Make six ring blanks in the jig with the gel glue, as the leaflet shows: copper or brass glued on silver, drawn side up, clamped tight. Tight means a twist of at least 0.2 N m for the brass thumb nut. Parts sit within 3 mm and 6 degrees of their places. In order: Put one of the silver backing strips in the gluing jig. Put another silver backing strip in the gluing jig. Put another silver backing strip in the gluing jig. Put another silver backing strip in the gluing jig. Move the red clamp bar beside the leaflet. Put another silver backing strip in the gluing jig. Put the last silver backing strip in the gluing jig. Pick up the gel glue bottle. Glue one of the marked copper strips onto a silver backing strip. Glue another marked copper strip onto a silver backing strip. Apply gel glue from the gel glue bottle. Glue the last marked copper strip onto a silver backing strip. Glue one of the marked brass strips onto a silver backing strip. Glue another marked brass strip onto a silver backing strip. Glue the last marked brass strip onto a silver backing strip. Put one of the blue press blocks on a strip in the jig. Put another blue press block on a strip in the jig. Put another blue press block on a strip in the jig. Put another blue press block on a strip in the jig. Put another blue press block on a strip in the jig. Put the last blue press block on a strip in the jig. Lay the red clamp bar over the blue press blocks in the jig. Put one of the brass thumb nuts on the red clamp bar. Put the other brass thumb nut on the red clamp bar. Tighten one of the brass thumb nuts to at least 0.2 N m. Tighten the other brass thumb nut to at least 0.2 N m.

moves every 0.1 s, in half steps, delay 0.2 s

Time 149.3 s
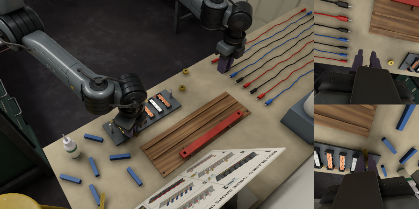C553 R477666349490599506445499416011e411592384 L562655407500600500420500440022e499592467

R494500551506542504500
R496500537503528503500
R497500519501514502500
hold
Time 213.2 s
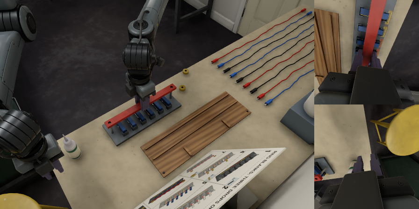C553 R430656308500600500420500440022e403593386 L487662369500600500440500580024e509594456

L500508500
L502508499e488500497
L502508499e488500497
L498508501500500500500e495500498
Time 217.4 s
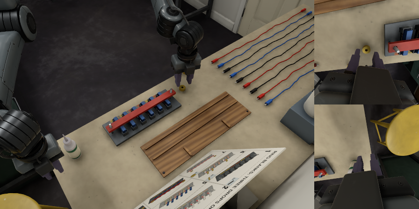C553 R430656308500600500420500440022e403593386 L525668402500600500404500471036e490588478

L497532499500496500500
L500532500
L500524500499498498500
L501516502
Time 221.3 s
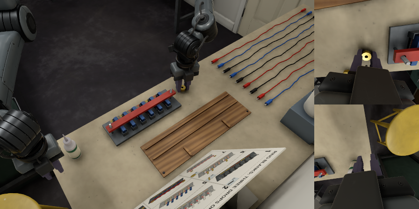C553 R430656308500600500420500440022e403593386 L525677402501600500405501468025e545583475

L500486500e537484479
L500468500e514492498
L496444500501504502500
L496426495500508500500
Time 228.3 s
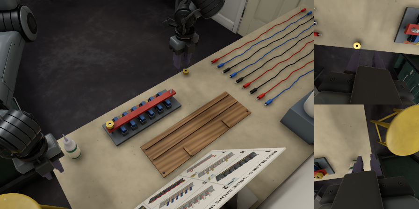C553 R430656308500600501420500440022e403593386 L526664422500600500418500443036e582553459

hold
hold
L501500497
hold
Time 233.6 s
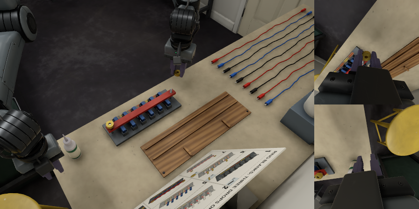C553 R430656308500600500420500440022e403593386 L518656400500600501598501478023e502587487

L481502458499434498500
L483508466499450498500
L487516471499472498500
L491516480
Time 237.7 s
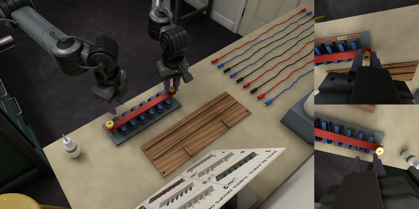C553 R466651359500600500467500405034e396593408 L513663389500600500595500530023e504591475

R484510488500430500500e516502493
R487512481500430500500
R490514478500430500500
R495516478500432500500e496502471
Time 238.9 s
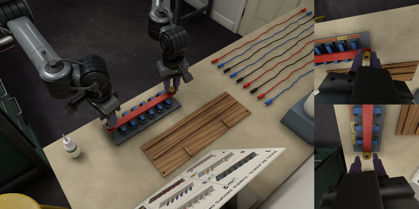C553 R461657350500600500575500433034e397594398 L513663389500600500595500530023e504591475

R500528500
R500520500
R500512500
hold
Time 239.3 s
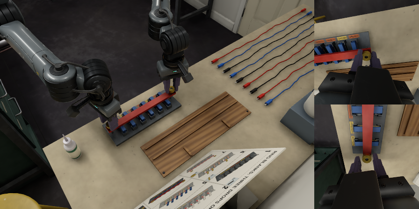C553 R462663350500600499575500433034e391593390 L513663389500600500595500530023e504591475

hold
R502498499
R502500499500500500466
hold
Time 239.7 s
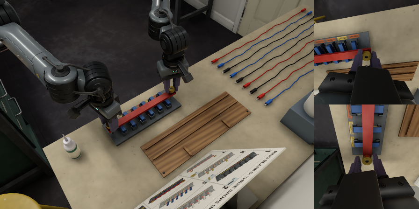C553 R462663350500600500575500433034e391593390 L513663389500600500595500530023e504591475

hold
hold
hold
hold
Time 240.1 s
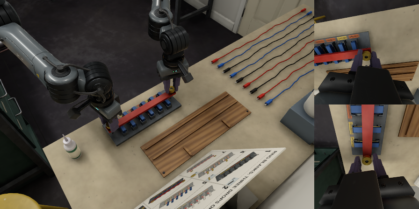C553 R462664350500600500575500433026e391593390 L513663389500600500595500530023e504591475

R500498500500506500500 L502500499500508500500
R500498500500538500500 L502500499500546500500e498502495
R500498500500570500500 L502500499500586500500
R500498500500586500500 L501500497500602500500
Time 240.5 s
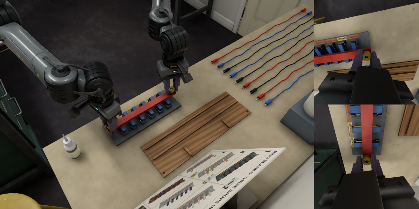C553 R462664350500600500566500425025e391593391 L513663389500600500599500515023e504591475

R500498500500588500500 L501500497500606500500
R500498500499588498500 L501500497500606500500
R500498500499588498500 L501500497500606500500
R500500500500588500500 L499500498500606500500
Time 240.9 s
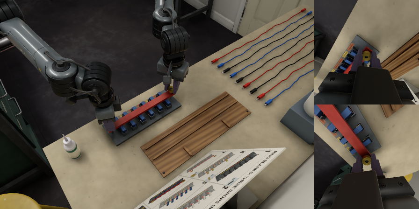C553 R462664350500600500506500400025e390593397 L513663389500600500580500440023e506591477

R501500502502588499500 L499500498500608500500
R501498502502588499500 L499500498500608500500
R501498502500588500500 L498500501500606500500
R501498502500588500500 L498500501500604500500
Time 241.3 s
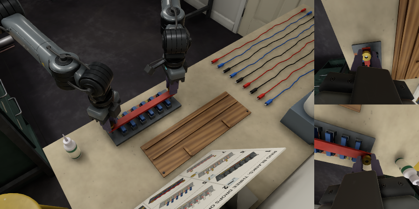C553 R462664350500600500442500418025e390593401 L513663389500600500511500401023e508591478

R501500502502588499500 L498500501500604500500
R501500502500586500500 L498500501500606500500
R501500502500586500500 L499500503500606500500e521502484
R501500502499588498500 L499500503500604500500
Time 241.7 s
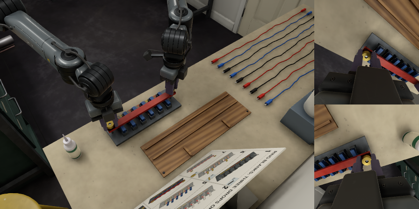C553 R462664350499600500404499472025e390593403 L513664389500600500435500424023e511591476

R501498502499588498500 L499500503502604499500
R501500502501586497500 L500500504502606499500
R503500501502586499500 L502500504500606500500
R503500501500586500500 L502500504500606500500
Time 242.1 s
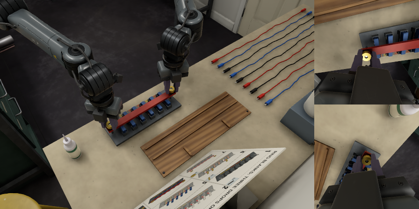C553 R461664350500600500408500538025e392593405 L513664388500600500400500495023e516592472

R503500501500586500500 L502500504501606497500
R503500501500586500500 L503500503501604497500
R503500501499588498500 L503500503500604500500
R503500501499588498500 L503500503499606498500
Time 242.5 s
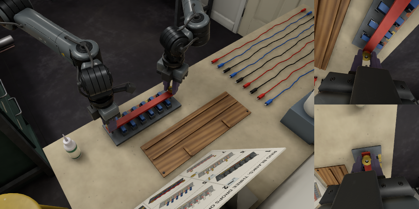C553 R461664350499600500451500587025e395593405 L512664389500600500428500569023e526591466

R503500501500586500500 L504500500499606498500e580478463
R503500501500586500500 L504500500501604497500
R503500501499588498500e530498509 L504500500499604498500
R503500501499588498500 L504500500500606500500
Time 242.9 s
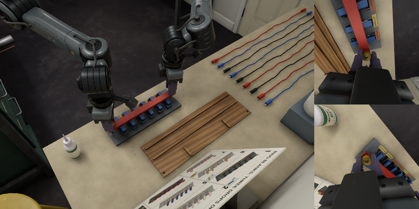C553 R461664350500600500516500599025e401593406 L512664389500600500501500600023e542587458

R503500501500580500500 L504500500499598498500
R503500501500548500500 L504500500499558498500
R503500501500516500500 L504500500499520498500
hold
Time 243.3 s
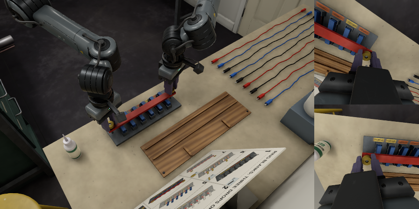C553 R461664350500600500565500576025e408593409 L512664389500600500562500578023e551583453

hold
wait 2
R502500499500500500515 L504500498500496500514
R502500499500500500509 L504500498500496500511
hold
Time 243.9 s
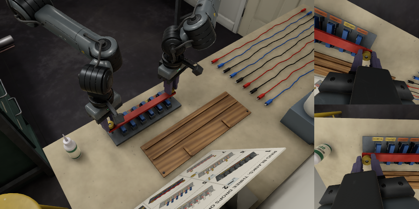C553 R461664350500600500566500575025e409593409 L512664389499600500564500577023e551583453

L504500498499498498500
hold
L499500498
R500500500500476500500 L499500498500474500500
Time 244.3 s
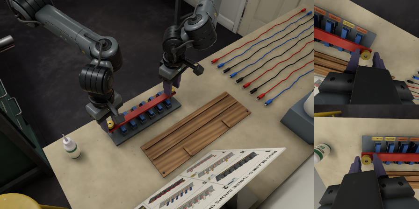C553 R462664350500600500566500575034e409593408 L513664389500600500564500577034e551583453

R500500500500430500500 L500500500500434500500
R498500501500400500500 L496500502500406500500
R498500501500392500500 L498500501500398500500
R501498502502392499500 L502500499500396500500
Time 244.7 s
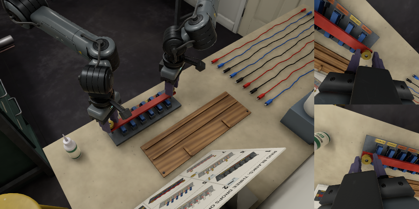C553 R462664350499600500526501597034e402593406 L513664389500600500525500597034e547585456

R500500500502392499500 L502500499500396500500
R500500500499394498500 L500500500500398500500
R501500502499394498500 L500500500499398498500e429518533
R500500500500392500500 L500500500499396498500
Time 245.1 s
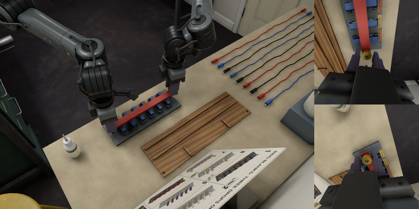C553 R462664350500600500446500584034e395593405 L513664389499600500448500586034e535589462

R500500500500392500500 L498500501500396500500
R500500500502394499500 L500500500500398500500
R500500500502394499500 L500500500500398500500
R500500500500392500500 L502498499499398498500
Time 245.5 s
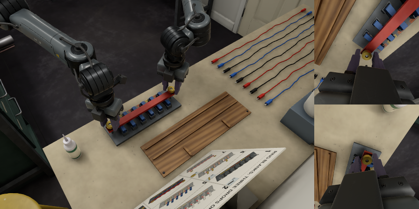C553 R462664350500600500401500517034e391593405 L513664389499600500403499523034e520592469

R502500499500392500500 L499498498499398498500
R501498497500392500500 L500500500499398498500
R500500500500392500500 L500500500499398498500
R500500500500394500500 L500500500500398500500
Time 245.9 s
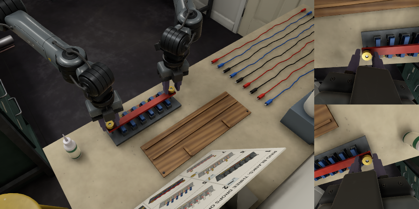C553 R462664350500600500422500438034e390593403 L513664389500600500416500446034e513592474

R500500500500392500500e504500479 L499500498498398501500
R500500500500392500500 L501500497499398498500
R500500500500394500500 L500500500499398498500
R500500500503394501500 L500500500499398498500
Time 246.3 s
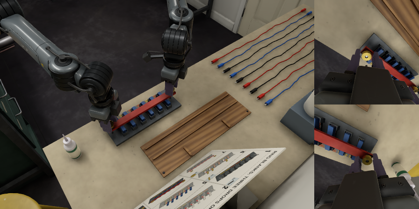C553 R462664350500600499493499400034e389593398 L513664389500600500480500402034e509591477

R500500500503392501500 L500500500500398500500
R502500499500392500500 L502498499500398500500
R500500500500392500500 L498500501500398500500
R500500500500394500500 L500500500499398498500
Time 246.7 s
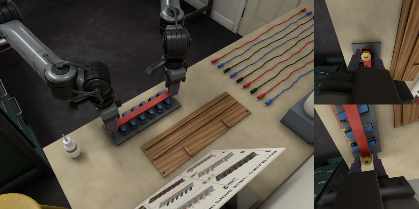C553 R462664350500600499569500428034e391593391 L513664389500600500556500417034e506591477

R500500500500394500500 L500500500499398498500e498500495
R497502499501418502500 L500500500500422500500
R500500500503462501500 L500500500500464500500
hold
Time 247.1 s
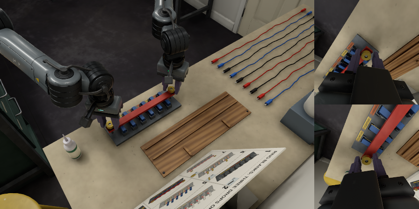C553 R462664350500600499600500495034e389591378 L513664389500600500597500474034e504591476

R501500502500500500500
L502500499500500500500
hold
hold
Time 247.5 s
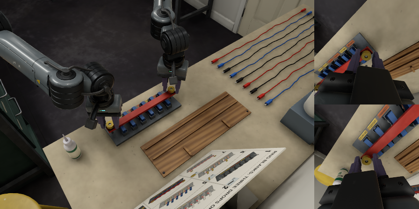C553 R462664351500600500600500499034e390591377 L513664389500600500598500478034e504591476

R500500500500502500466 L500500500500500500466
hold
hold
hold
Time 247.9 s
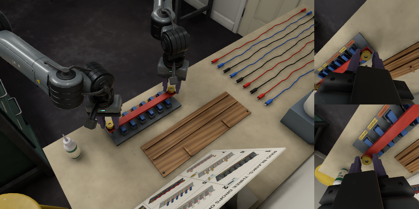C553 R462664350500600500600500499034e390591378 L513664389500600500598500478034e504591476

hold
hold
hold
hold
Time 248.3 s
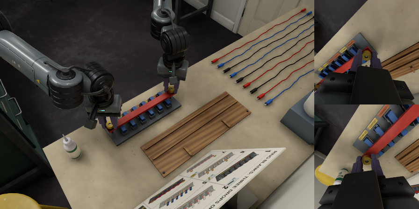C553 R461664350500600500600500499025e390591378 L513664389500600500598500478025e504591476

R502500499500524500500 L502500499499524498500
R502500499500568500500 L502500499499566498500
R502500499499598498500 L502500499500594500500
R502500499499608498500 L502500499500604500500
R502500499502610499500 L502500499500606500500
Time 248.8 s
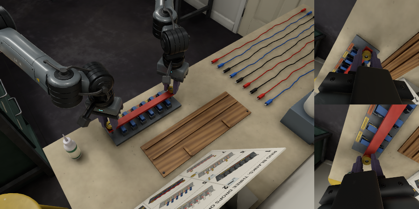C553 R462664350500600500590500456025e391592385 L513664389500600500580500440025e506591477

R500500500502610499500 L502500499500604500500
R500500500500610500500 L500500500499604498500
R500500500500610500500 L500500500499606498500
R500500500500608500500 L500500500500606500500
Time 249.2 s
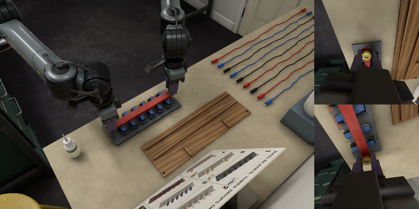C553 R462664350500600500527500404025e391593396 L513664389500600500513500401025e508591478

R500500500500608500500 L500500500500604500500e519504489
R500500500499610498500 L500500500500604500500
R501500502499608498500 L501500502500604500500
R501500502500608500500 L501500502500604500500
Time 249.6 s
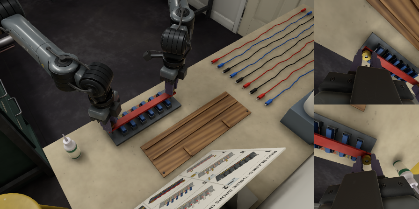C553 R462664350500600500447500415025e390593401 L513664389500600500437500422025e512591476

R501500502502608499500 L501500502500602500500
R501500502500608500500 L501500502499602498500
R501500502500608500500 L503500501499604498500
R501500502499608498500 L503500501502604499500e545498467
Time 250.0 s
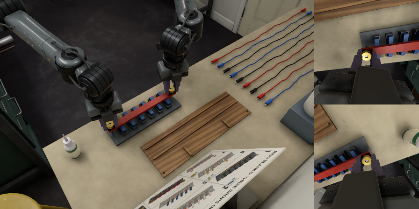C553 R462664350500600500402500482025e390593404 L513664389500600499401500490025e517592472

R501500502500608500500 L503500501502602499500
R503500501502608499500 L503500501499602498500
R503500501501608497500 L503500501499604498500
R503500501499608498500 L503500501499604498500
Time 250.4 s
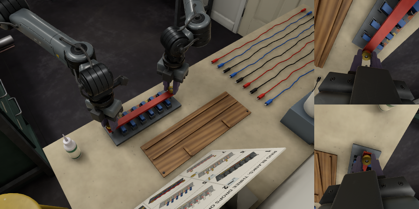C553 R461664350500600500421500561025e393593405 L513664389500600500423500564025e529591465

R503500501500608500500 L503500501499602498500
R503500501500608500500 L503500501502602499500
R503500501499608498500e532502508 L503500501502604499500
R503500501499608498500 L503500501499604498500
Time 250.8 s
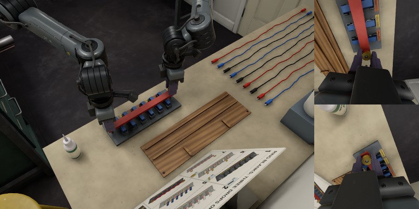C553 R461664350500600500492500600025e399593406 L513664389500600500492500600025e543586458

R503500501500608500500 L503500501499602498500
R503500501500584500500 L503500501500580500500
R503500501499538498500 L503500501500538500500
hold
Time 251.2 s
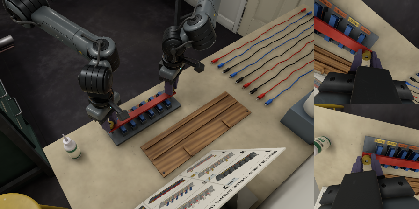C553 R461664350500600500563500578025e408593408 L513664389500600500560500580025e552582452

R502500499500500500500
hold
hold
R502500499500500500515 L503500501500498500514
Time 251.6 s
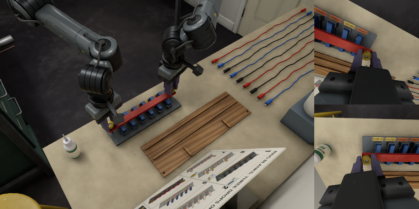C553 R461664350500600500566500575025e409592409 L513664389500600500564500577025e553582452

R503500501500500500509 L503500501500498500509
hold
hold
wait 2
R499500498500476500500 L497500499500476500500
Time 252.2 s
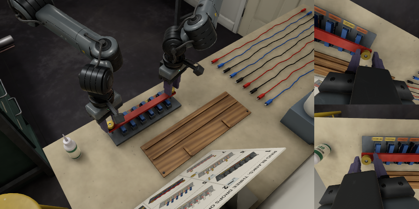C553 R462664351500600500566500575040e409592409 L513664389500600500563500577034e553582452

R499500498500430500500 L499500498500434500500e470516522
R497500499500400500500 L499500498500406500500
R498500501500392500500 L498502501500396500500
R500500500500392500500 L500500500499396498500
